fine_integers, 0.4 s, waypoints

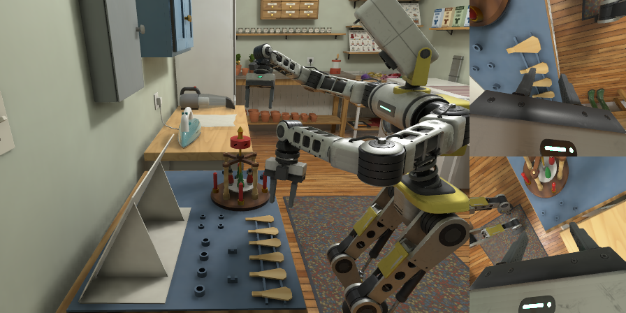R 492 -274 298, 9 33 -94, 97 -26 0, 83. L 454 162 102, 8 11 -99, -90 43 -3, 46. Base. Camera 601 1005 562, -1 -94 -35, -100 1 0
49169,-27383,29770,-23001,-17684,-4042,8298,45445,16189,10227,-16045,25509,745,4650,0,0,0

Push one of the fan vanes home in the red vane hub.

49144,-27368,29768,-22997,-17684,-4044,8298,47383,14731,8315,-9639,26521,565,4650,18,1,0
